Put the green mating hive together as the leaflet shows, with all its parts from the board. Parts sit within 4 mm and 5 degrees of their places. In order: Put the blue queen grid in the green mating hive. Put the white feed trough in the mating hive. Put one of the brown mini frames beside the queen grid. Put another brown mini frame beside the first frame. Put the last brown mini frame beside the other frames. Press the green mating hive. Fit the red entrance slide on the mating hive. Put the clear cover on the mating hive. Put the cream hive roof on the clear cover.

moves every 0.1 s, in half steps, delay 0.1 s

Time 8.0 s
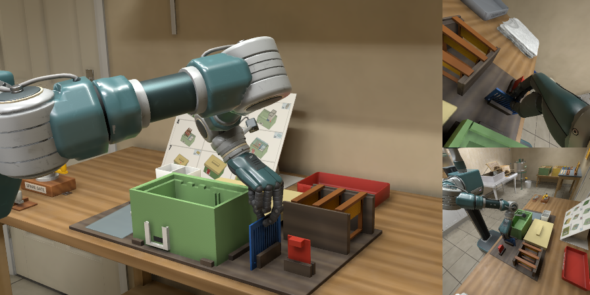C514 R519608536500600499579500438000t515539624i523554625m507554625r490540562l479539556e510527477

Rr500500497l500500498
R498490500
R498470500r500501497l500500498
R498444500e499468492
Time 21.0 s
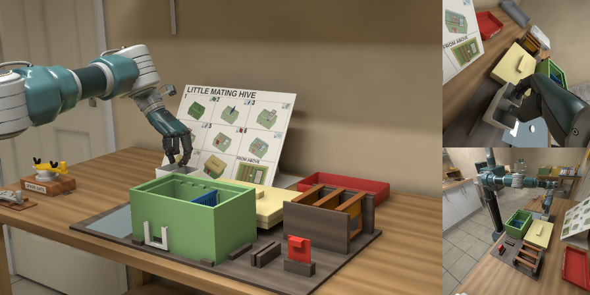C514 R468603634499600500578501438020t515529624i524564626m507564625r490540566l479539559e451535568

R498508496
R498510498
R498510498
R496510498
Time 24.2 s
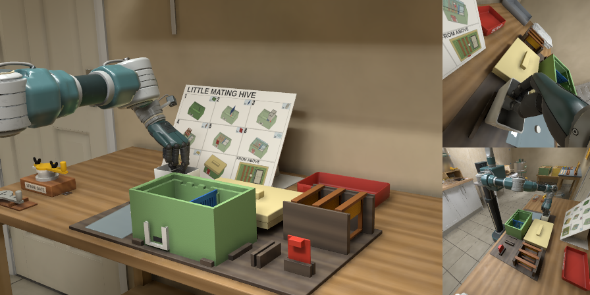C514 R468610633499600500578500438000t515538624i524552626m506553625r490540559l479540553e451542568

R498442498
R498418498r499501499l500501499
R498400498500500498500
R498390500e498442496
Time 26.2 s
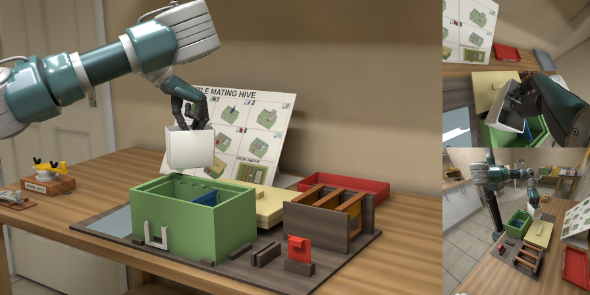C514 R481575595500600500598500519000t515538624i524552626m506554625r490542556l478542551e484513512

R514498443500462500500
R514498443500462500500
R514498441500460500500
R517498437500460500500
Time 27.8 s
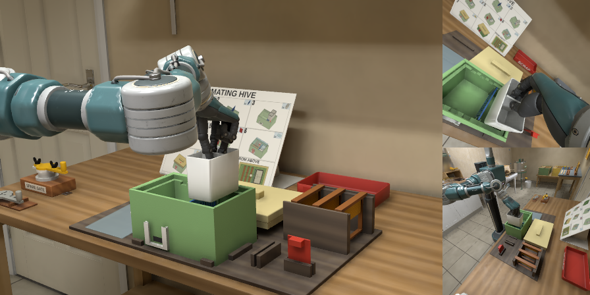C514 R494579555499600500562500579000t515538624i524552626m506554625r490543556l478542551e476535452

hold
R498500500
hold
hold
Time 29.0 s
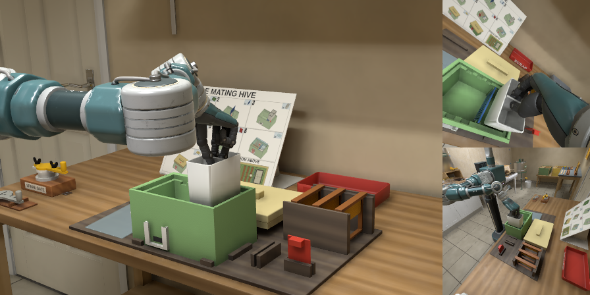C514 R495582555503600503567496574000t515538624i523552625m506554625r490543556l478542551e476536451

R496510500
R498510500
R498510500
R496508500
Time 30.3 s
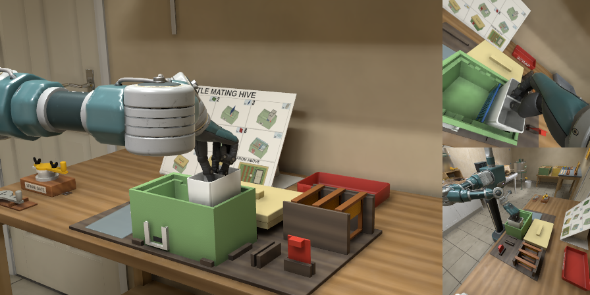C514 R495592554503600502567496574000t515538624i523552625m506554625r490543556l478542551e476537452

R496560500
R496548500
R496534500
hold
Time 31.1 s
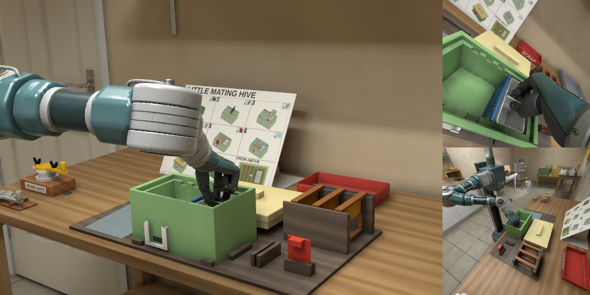C514 R495607554503600503567496574000t515538624i523552625m506554625r490543556l478542551e477538454

hold
Rt501508497i499495498m500497498
Rt500503499i500498499m500499499
Rt500499500i500501500m500501500
Rt500499500i500502500m500501500
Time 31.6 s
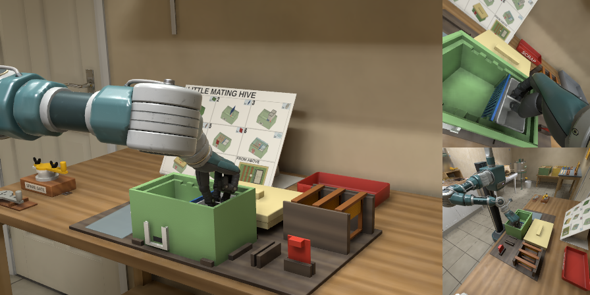C514 R495607554503600503567496574000t515538624i524552625m506554625r490543556l478542551e477538454

Rt500498500i500502500m500502500
Rt500498500i500502500m500502500
Rt500496500i500506500m500505500r500499501l500499501
Rt500498500r500498504l500498504
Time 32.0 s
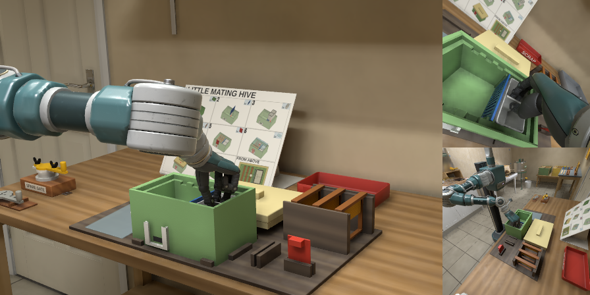C514 R495607554503600503567496574005t515536624i524555625m506556625r490543556l478542551e477538454

Rl500499503
Rr500498504l501499505
Rr500499505l501499504
Rl501499504
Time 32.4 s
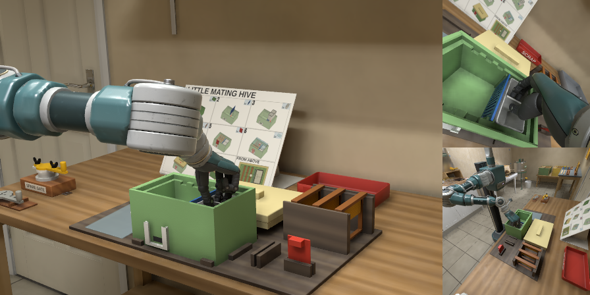C514 R495607554503600503567496574012t515533624i524560625m506560625r490541560l478540555e477538454

Rr500501503l500500502
Rr500500502l500500501
Rl500500501
hold
R496488500
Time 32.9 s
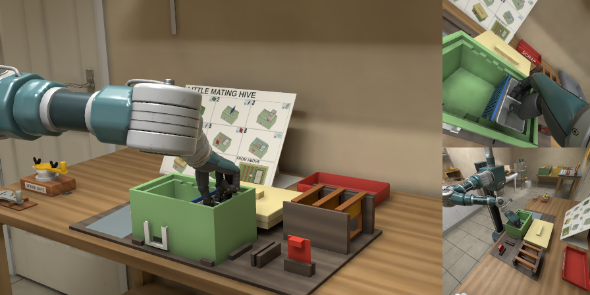C514 R495607554503600503567496574012t515533624i524560625m506560625r490540566l479539559e477538454

R496468500
R496446500
R496430498
R496424498
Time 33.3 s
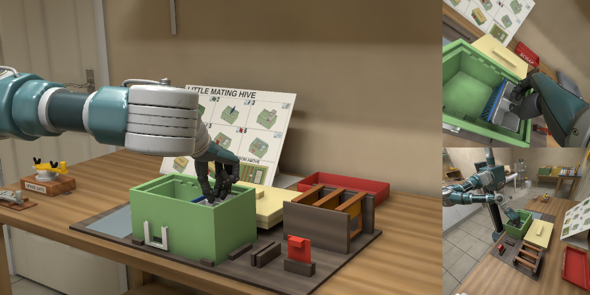C514 R495600554503600503567496574012t515533624i524560625m506560625r490540566l479539560e476538452

R496430498
R496452500
R496476500
hold
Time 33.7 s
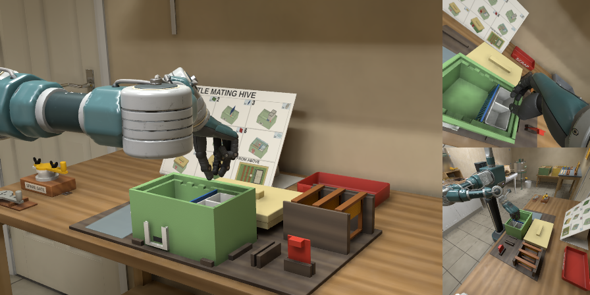C514 R494588554503600503567496574012t515533624i524560625m506560625r490540566l479539560e475537450

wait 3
Ri500501500
Rt500495501i500507502m500497498
Rt500482503i499522503m499486485
Rt500466501i496534501m499481466
Rt501461498i493536497m499487457
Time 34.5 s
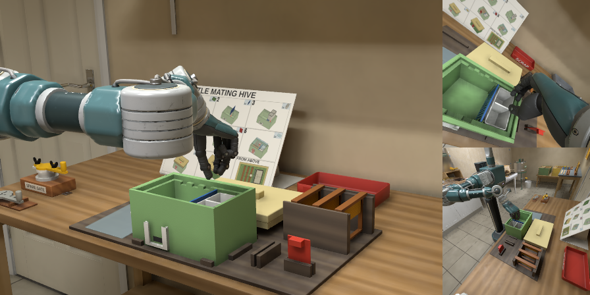C514 R494588554503600503567496574019t515528626i524569628m506555621r490540566l479539560e475537450

Rt500471496i493525495m501497470
Ri495512496m501501486
Rm501500495
Rm500501496
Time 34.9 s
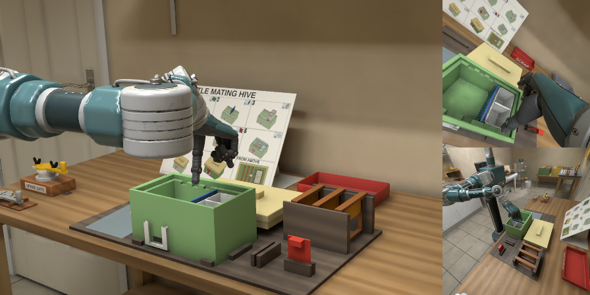C514 R494588554503600503567496574069t515489624i516605624m506543579r490540566l479539560e475537450

Rt500501500i499494501
R514500505500508500500t501507501i500487502m500501498
R533500513498520500500t501512501i500482501
R548502519498530500500t500515501i500485501
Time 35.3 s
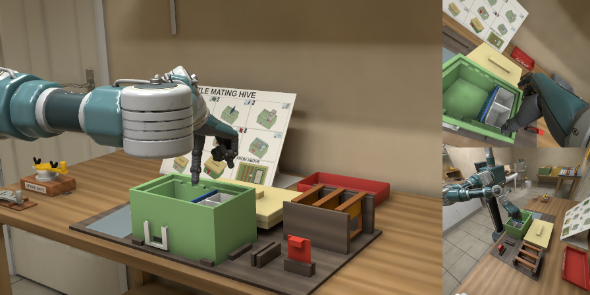C514 R495588554503600503568496573066t515490624i515599625m506543575r490540566l479539560e475537451

R550502519500534500500t500513500i500487500
R548502517500538500500t500513500i500487500
R545500515500538500500t500514500i500488500
R541500514500538500500t500513500i500490500
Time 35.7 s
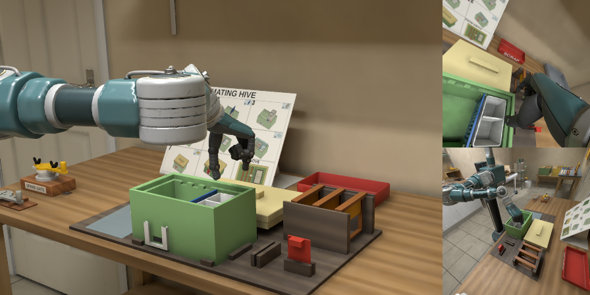C514 R505588558503600502583497556040t515507624i515580625m506543574r490540566l479539560e480535459

R539500514500538500500t500510500i500495500
R537500514500538500500t500501500i500499500
R537500514500538500500t500502499i500494499m500500499l500500499
R535500512498538500500t500501500i500498500m500501500l501500500e515486550
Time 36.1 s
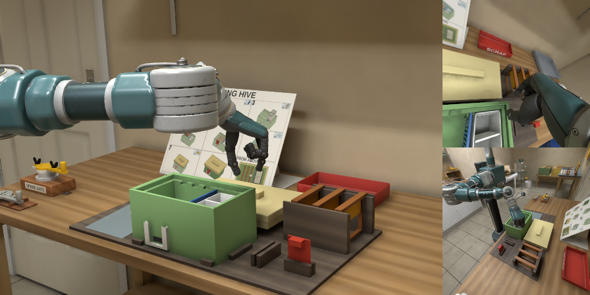C514 R514589561502600501595497532023t515520624i515572625m506543574r490540566l479539560e484533468

R535500512498538500500t500504500m500500501
R535500512500536500500t500500501m500500501
R533502511500536500500t500505499i500495499m500500499r500500499l500500499
R535502512500538500500t499500500i499500500m500501500r500500501l499500500
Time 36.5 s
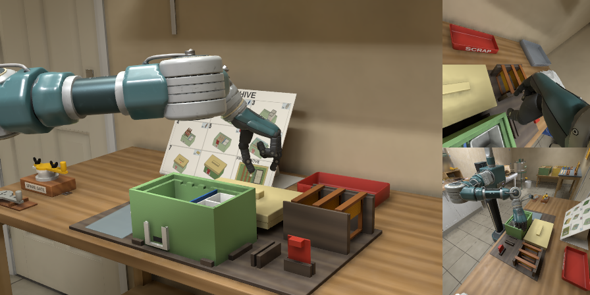C514 R522589563502600500600498506020t515522624i515570625m506543574r490540566l479539559e487531478

R535500514500538500500t500502500i500501500m500500501
R537500514500538500500m500500501r500500501l500500501
R537500514498538500500i500501500
R541502514498538502500e503496565
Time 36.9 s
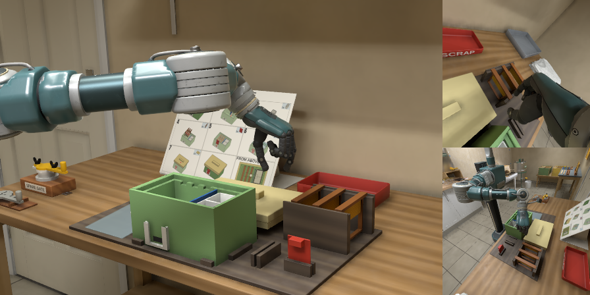C514 R529589566501600500598499480018t515523624i515569625m506544575r490540566l478539559e488530489

R543504515500538502500e501496564
R545508515500538500500
R545518515500536500500
R543532515498532500500
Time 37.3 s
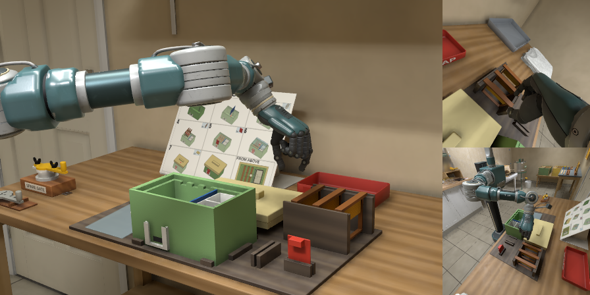C514 R538591569500600499589500455018t515524624i515570625m506544575r490540566l479539560e489530501

R539546514500526500500
R525548509500516498500
R512540503
R502524500
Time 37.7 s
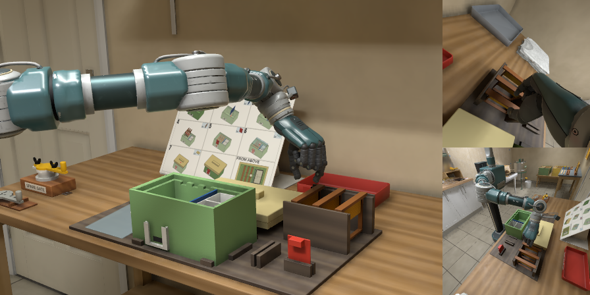C514 R546599572499600499579500439018t515524624i515570625m506544575r490540566l479539560e488535514

R498512500500500500500
hold
hold
hold
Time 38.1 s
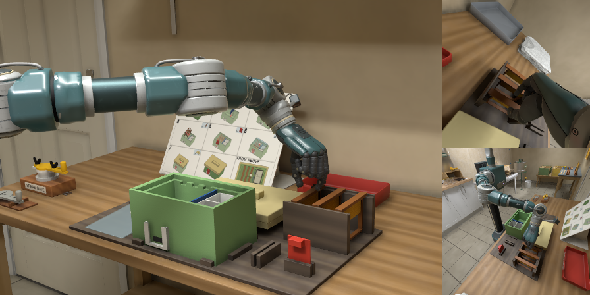C514 R547603572499600499579500439018t515524624i515570625m506544575r490540566l479539560e487537515

hold
R496500498
R496504498
R494508499502500498500
R494508499
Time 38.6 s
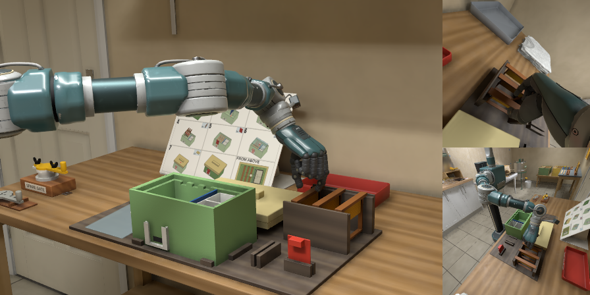C514 R547603571499600499579500439018t515524624i515570625m506544575r490540566l479539560e487537515

R496508500
R498508500
R496508500
R496508500t500502500i500499500
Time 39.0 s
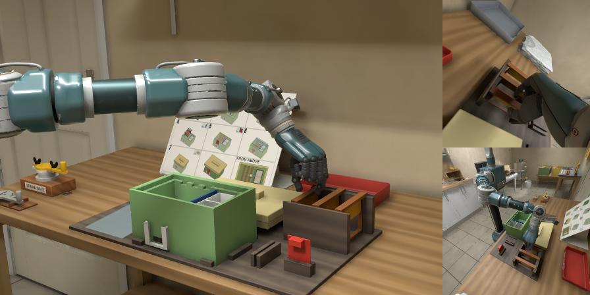C514 R547606572500600500579500439018t515524624i515570625m506544575r490540566l479539560e487538515

R496508498
R496508500t500506499i500495499m500500498r500501498l500500499
R496504500t500503500i500497500m500500499r500501500l501500500
Rt500503500i500497500
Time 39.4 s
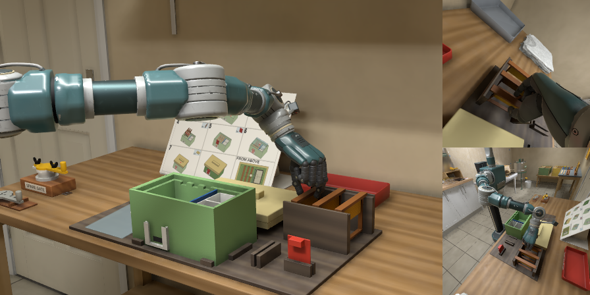C514 R546608572500600500579500439013t515527624i515567625m506544573r490540565l479539559e487539515

Rt500499501i500501501m500500501r500500501
Rt500504500i500496500
hold
Rt500505500i500495500
Rt500504500i500495500
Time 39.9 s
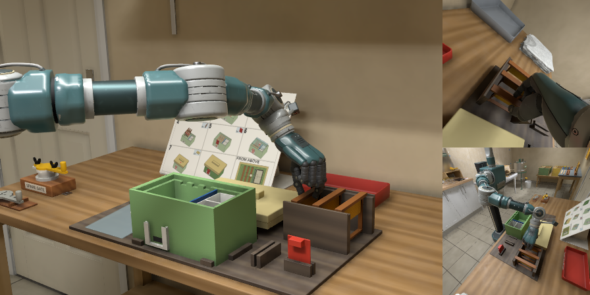C514 R546608572500600500579500439008t515531624i515564625m506543574r490541566l479539560e487539515

Rt499504500i500495500
Rt500501500i500498500
Rt500505498i501495498m500500499r500500499l500500499
Rt501510497i501491497m500500497r500500497l500500498
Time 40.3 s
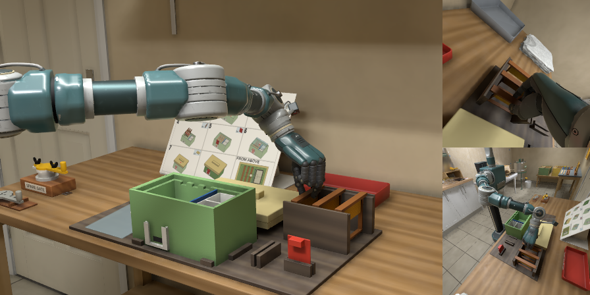C514 R546607572500600500579500439005t515533625i515561626m506544574r490541566l479539560e487539515

Rt501512496i502489496l500500497
Rm500500497r500500497
Ri502489496m500500497r500500497l501500497
Rt501511497m500500497
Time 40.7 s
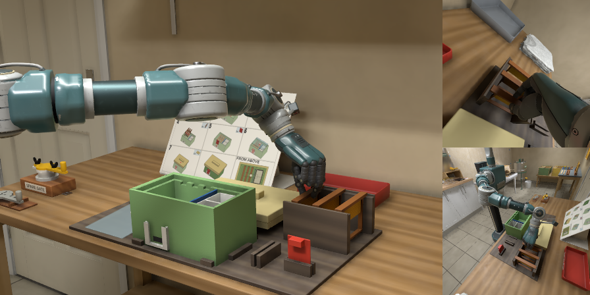C514 R546608572500600500579500439003t515534624i516560625m507544571r490540563l479539557e487539515

Rm500500497r500500497l501501498
Rm500500497r499500497l500500498
hold
R498490500i501490497m500500497r500501497l500500498
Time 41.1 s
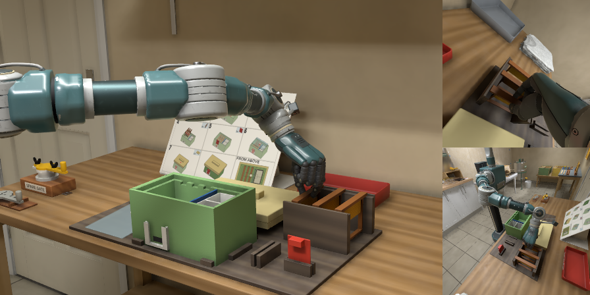C514 R546608572500600500579500439003t515534624i516560625m507544567r490540560l479540554e487539515

R498472500
R498448500t502512496m500500497r500501498
R496424500m500501498r499501499l500501499e500466496
R496406498e500456496
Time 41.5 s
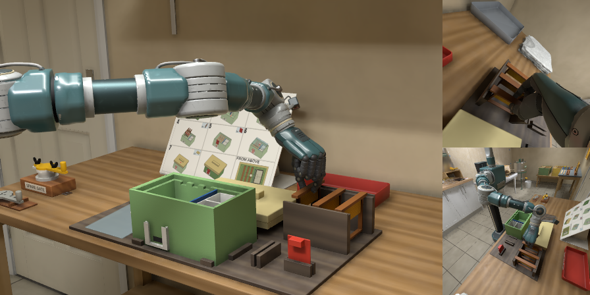C514 R547603572500600500579500439003t515534624i516560625m507544564r490541557l479540552e488537514

R496394500e498454498
R488394499t501510497i502488496r500501499l500501499e497456494
R466404496e498460484
R438426494e501470474
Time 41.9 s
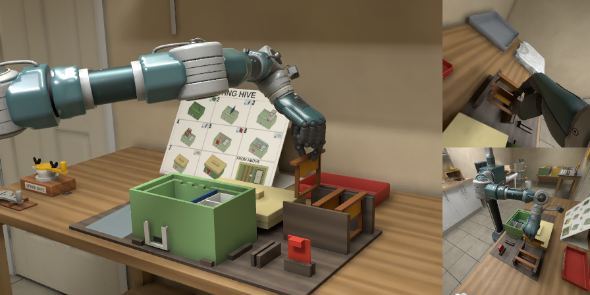C514 R546583572500600500579500439003t516534624i515560625m507545563r490542557l478541552e487528512

R412458491498502498500e502482466
R395486487e503492468
R389500488e501490470
R387502488500502500500e497474476
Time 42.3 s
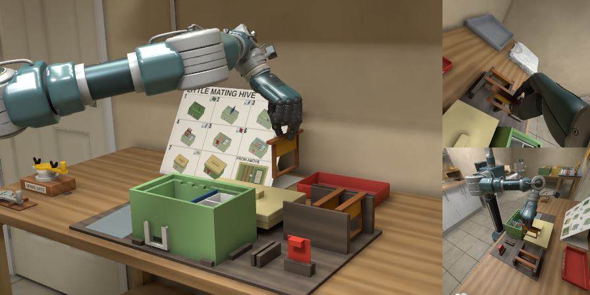C514 R531573570501600499579499438003t516534624i516560625m507545563r490542556l478541551e488523505

R387500488e491456487
R385502488498504502500e488452495
R385502488e488454503
R387502488e489464507
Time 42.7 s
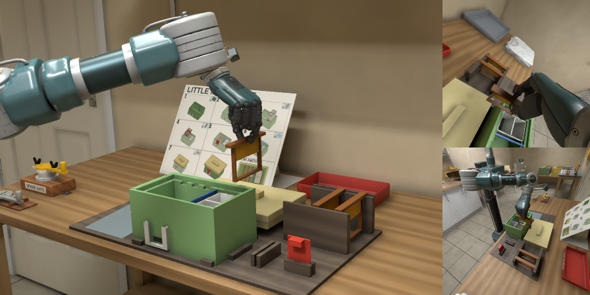C514 R509573568502600499578498437003t516534624i516560625m507545563r490542556l478541551e486516502

R389500488e487460513
R395512489500502502500e488470521
R414540491e495494526
R438568494e503520528
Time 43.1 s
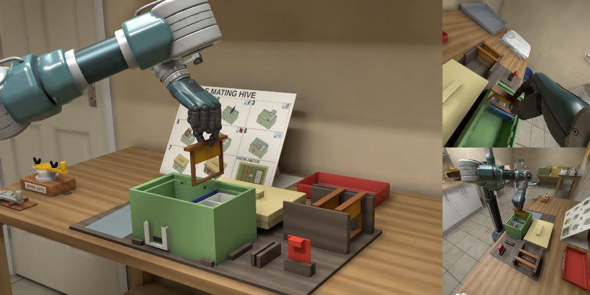C514 R488574566502600499577498436003t516534624i516560625m507545563r490542556l478541551e484508504

R468582497e507532525
R488578499
R496564500
R496544500
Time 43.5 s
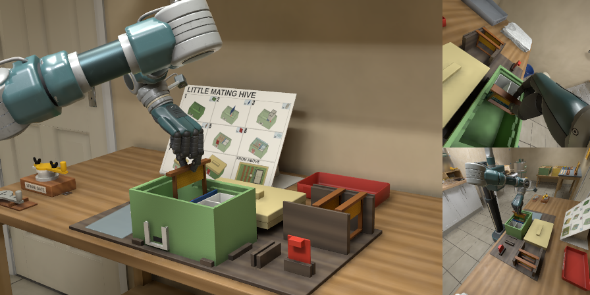C514 R480589565501600499577498436003t516534624i516560625m507545563r490542556l478541551e485513509

R496524500
R498512500
R498506500
R498504500
